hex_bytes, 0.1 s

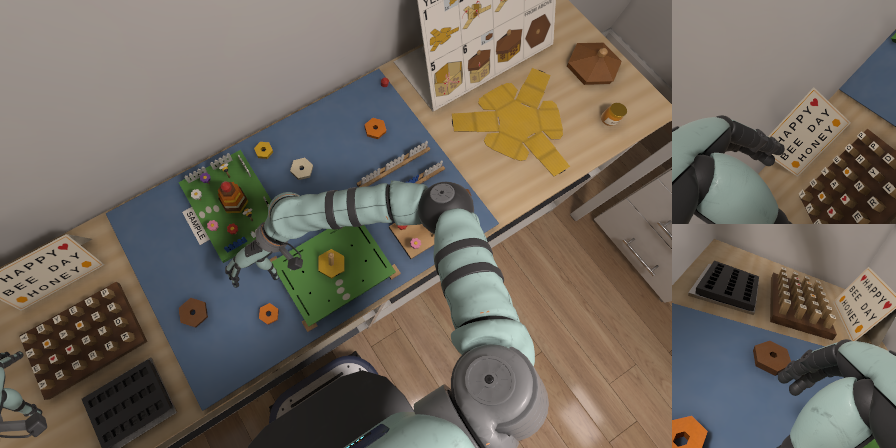R -174 983 212, 4 93 -36, -99 0 -12, 71, tips 13 -3 105, 20 81 105, 5 81 105. L -493 778 -3, 0 100 0, 53 0 -85, 81, tips 13 10 103, 18 -89 104, 3 -89 105. Base. Camera 1098, 0 95 32, 100 0 0

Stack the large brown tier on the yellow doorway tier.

8218948317BC7FE8D41D3800800800800800800800800800800800800800800800000800800800800800800800800800800800800
